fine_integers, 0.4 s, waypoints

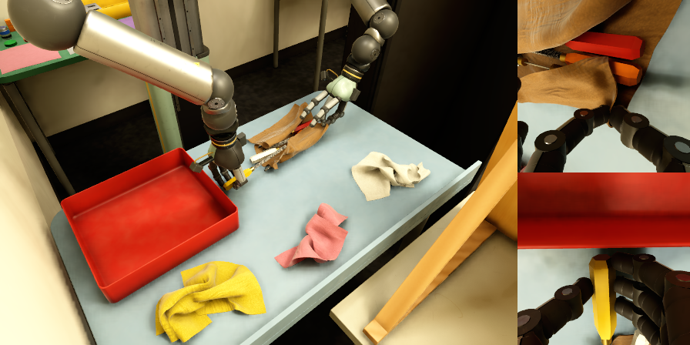R 408 -120 45, -5 9 -99, -99 -9 5, 15, tips 0 -17 145, 23 15 147, 0 15 147, -23 14 147. L 379 243 51, -4 -50 -86, 7 86 -50, 0, tips 0 13 143, 23 -78 145, 0 1 146, -23 -77 145. Base. Camera 974 -440 714, -58 41 -70, 60 80 -2
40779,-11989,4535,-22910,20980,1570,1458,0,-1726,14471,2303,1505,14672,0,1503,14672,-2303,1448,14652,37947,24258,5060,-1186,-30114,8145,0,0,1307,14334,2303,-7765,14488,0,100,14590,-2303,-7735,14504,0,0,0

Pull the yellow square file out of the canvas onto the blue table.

41162,-12239,7733,-23070,21163,1223,26,0,401,13514,2303,344,14261,0,326,14208,-2303,455,14255,38160,23622,5070,-1185,-30119,8132,0,0,-331,13537,2303,-7828,14498,0,2971,12590,-2303,-7746,14496,-1,8,4
